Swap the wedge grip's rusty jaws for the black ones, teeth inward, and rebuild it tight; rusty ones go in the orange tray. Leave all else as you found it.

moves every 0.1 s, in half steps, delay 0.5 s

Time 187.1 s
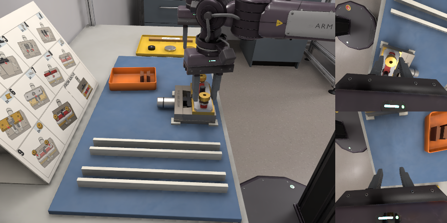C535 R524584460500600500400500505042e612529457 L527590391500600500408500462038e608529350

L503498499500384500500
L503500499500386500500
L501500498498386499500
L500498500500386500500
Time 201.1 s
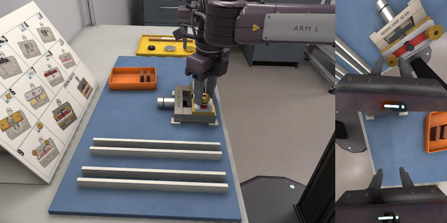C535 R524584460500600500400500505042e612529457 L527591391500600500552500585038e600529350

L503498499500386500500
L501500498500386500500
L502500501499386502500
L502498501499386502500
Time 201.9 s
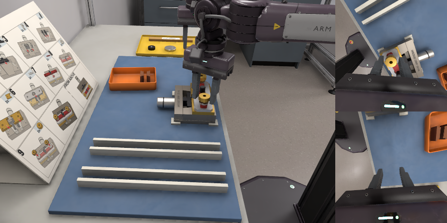C535 R524584460500600500400500505042e612529457 L527591391500600500405500532038e607530350

L500498500500386500500e484498517
L502498501500386500500
L503498499500384500500
L501498498500384500500
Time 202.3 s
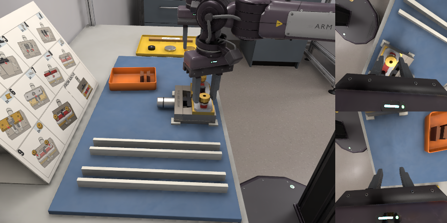C535 R524584460500600500400500505042e612529457 L527591391500600500415500447038e608530350

L503500499500386500500
L503500499500386500500
L501498498500386500500
L503498499500386500500e484496522
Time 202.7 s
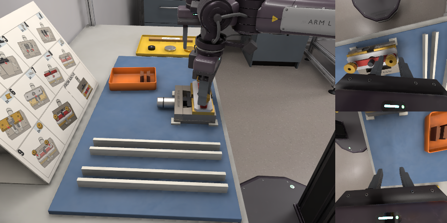C535 R524584460500600500400500505042e612529457 L527591391500600500489500401038e605529354

L503498499500386500500e491498507
L501498498500386500500e494498500
L502498496500386500500e495498502
L503500497500386500500e497498503
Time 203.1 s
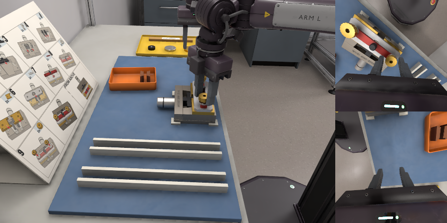C535 R524584460500600500400500505042e612529457 L527591391500600501571501429038e602528360

L503500499500384500500e500500500
L503498499500388500500e499500502
L503498499500414500500e498498504
L502498501500444500462e498500504
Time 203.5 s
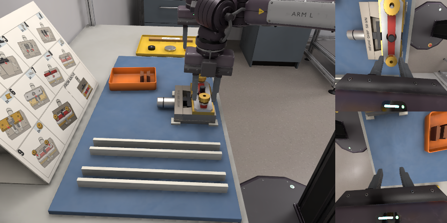C535 R524584460500600500400500505042e612530457 L527591391500600500600500499038e601528360

L503498499500472500500
hold
hold
L501500498
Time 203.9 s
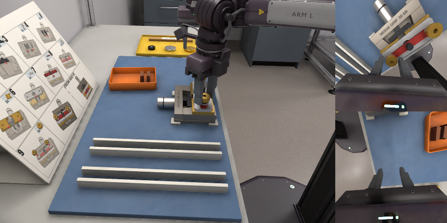C535 R524584460500600500400500505042e612529457 L527591391500600500564500576038e601528360

hold
hold
L501500498500514500500
L501500498500536500500
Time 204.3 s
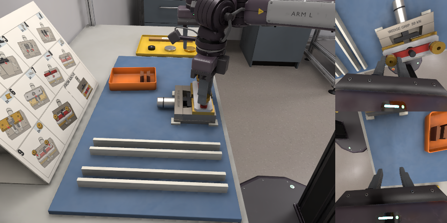C535 R524584460500600500400500505042e612529457 L527591391500600500542500591027e601528360

L501500498500570500500
L501500498500600500500
L501500498500614500500
L501500498500616500500
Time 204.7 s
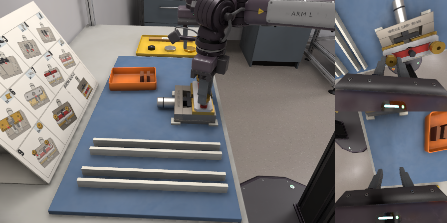C535 R524584460500600500400500505042e612529457 L527591391500600500544500590027e601528360

L501500498500616500500
L501500498500618500500
L501500498500616500500
L501500498500616500500
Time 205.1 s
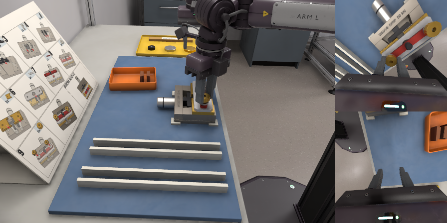C535 R524584460500600500400500505042e612529457 L527591391500600500587500549027e604529355

L501500498500616500500
L501500498500616500500
L501500498500616500500
L501500498500614500500
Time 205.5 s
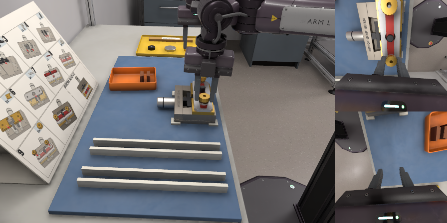C535 R524584460500600500400500505042e612529457 L527591391500600500593500463027e606529351

L501500498500616500500
L501500498500616500500
L501500498500616500500
L501500498500616500500
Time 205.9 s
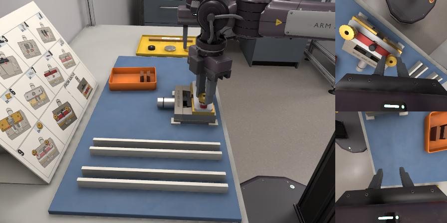C535 R524584460500600500400500505042e612529457 L527591391500600500529500404027e608529350

L501500498500616500500
L501500498499616502500
L501500498499616502500
L501500498499616502500e460496496
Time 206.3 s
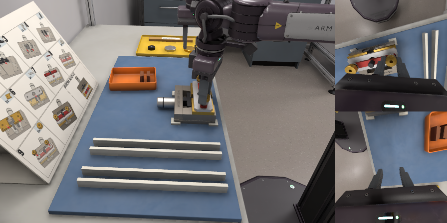C535 R524584460500600500400500505042e612529457 L527591391500600500444500417027e606529350

L501500498499616502500
L501500498499616502500
L501500498499614502500e471492488
L501500498499616502500e488496493
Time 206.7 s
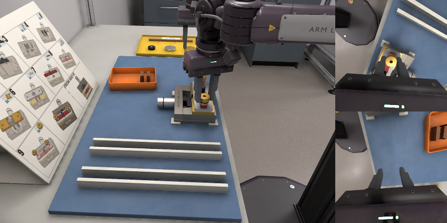C535 R524584460500600500400500505042e612529457 L527591391500600500400500493027e602529350

L501500498499616502500e494498493
L501500498499616502500e494498493
L501500498500616500500e496498494
L501500498500610500500e495498496
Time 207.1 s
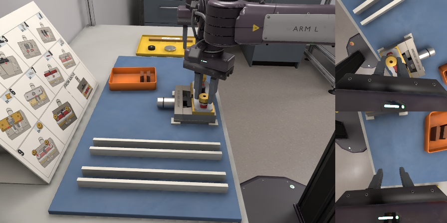C535 R524584460500600500400500505042e612530457 L527591391500600500432500573027e595528349

L501500498500584500500e493498495
L501500498500554500500
L503500497500528500500
hold
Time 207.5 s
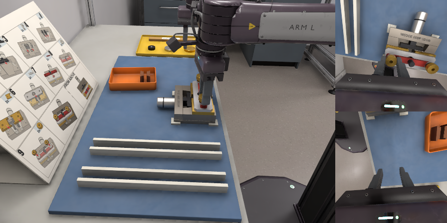C535 R525584460500600500400500505042e612529457 L527591391500600500514500599027e595528349

hold
L502500496500504500514
hold
hold
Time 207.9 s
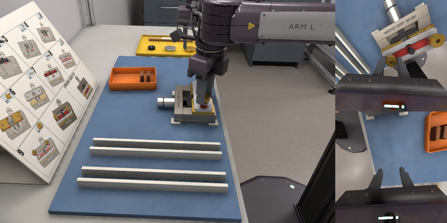C535 R524584460500600500400500505042e612529458 L527591391500600500561500579029e594527348

hold
hold
L502498501
L502494501e504502506
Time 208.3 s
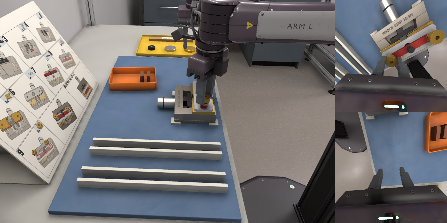C535 R524584460500600500400500505042e612529458 L527591391500600500563500578029e594527348

L501478503e515506526
L502464501499498502500e523506544
L502462494500490500500e527504544
L503466484500478500500e527500533
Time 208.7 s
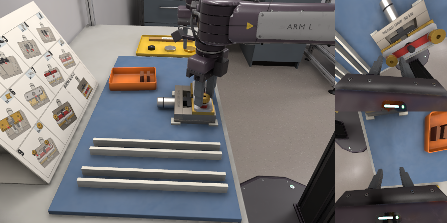C535 R524584460500600500400500505042e612529458 L527591391500600500563500577043e594527348

L500476470500456500500e522502516
L496486459500436500500
L495494455500428500500
L496500453500424500500
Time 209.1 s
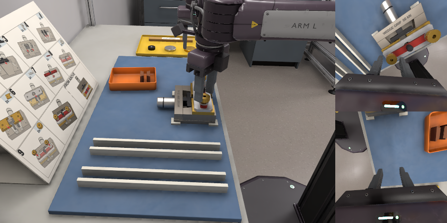C535 R524584460500600500400500505042e612530457 L526586391500600500562500578043e600528356

L498502449500418500500
L495502446499410502500
L494504441498402499500
L494504437500396500500
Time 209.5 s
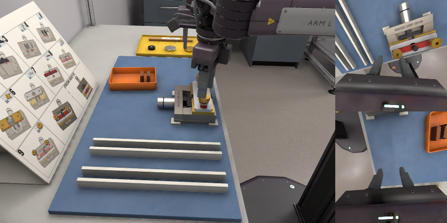C535 R524584460500600500400500505042e612530457 L526581384500600501528499596043e605529358

L494504437499394502500
L493504439500398500500
L495504446500410500500
L496504453498426499500
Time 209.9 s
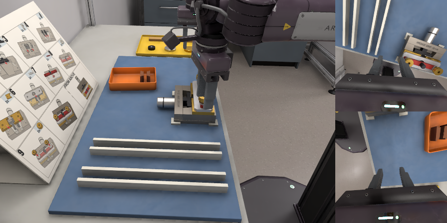C535 R524584460500600500400500505042e612530457 L524582372500600500462500593043e608529354

L496502457498452499500
L497500466499474502500
L499500482
L502500494500498500500
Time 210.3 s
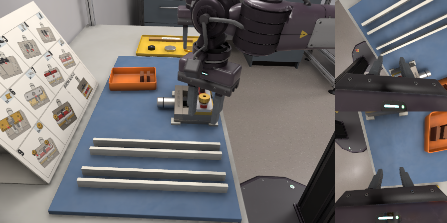C535 R524584460500600500400500505042e612530457 L522583358500600501407500537043e611530351

hold
hold
hold
L502498501
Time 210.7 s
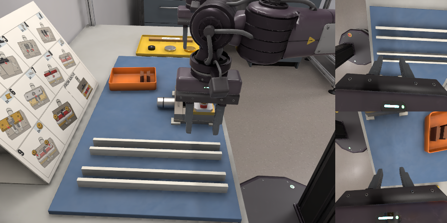C535 R524584460500600500400500505042e612530457 L520584350500600500400500505043e610530350

L501498503
hold
hold
hold
hold
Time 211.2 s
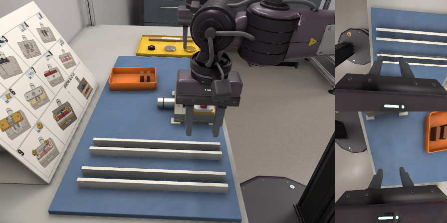C535 R524584460500600500400500505042e612530457 L521584350500600500400500505043e610530350

hold
hold
hold
hold
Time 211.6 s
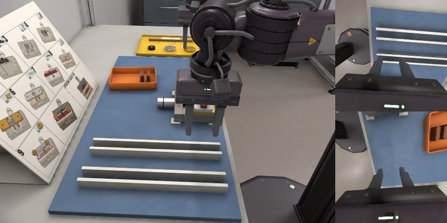C535 R524584460500600500400500505042e612530457 L520584350500600500400500505043e610530350

hold
hold
hold
hold
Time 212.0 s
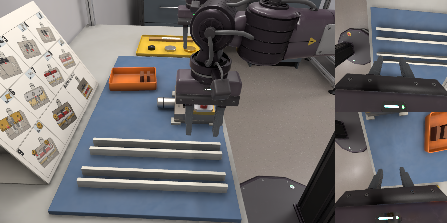C535 R524584460500600500400500505042e612530457 L520584350500600500400500505043e610530350

hold
hold
hold
hold
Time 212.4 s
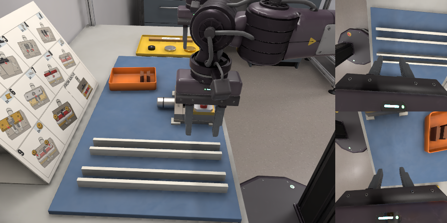C535 R524584460500600500400500505042e612530457 L520584350500600500400500505043e610530350

done
